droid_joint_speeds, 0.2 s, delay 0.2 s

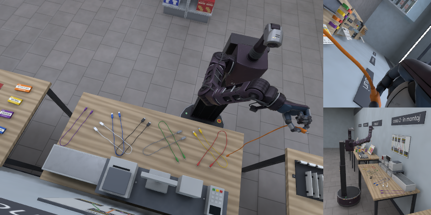R joints 104 12 -36 73 87 -62 -86, 546 73 1628, 87 48 -9, -48 87 0, 3, tips 14 26 91, 16 46 92, 5 38 53, -8 37 47, -18 36 42. Torso joints 829. Base. Camera 857 -376 2210, -43 -5 -90, -23 97 6

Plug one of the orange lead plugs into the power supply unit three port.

[-0.01, 0.02, 0.01, 0.00, 0.02, -0.01, -0.02, 1.00, 0.000, 0.000, 0.000, 0.000, 0.000, 0.000, 0.000, 0.000, 0.000, 0.000, 0.000, 0.000, 0.000, 0.000, 0.000, 0.000, 0.005, -0.023, 0.00]
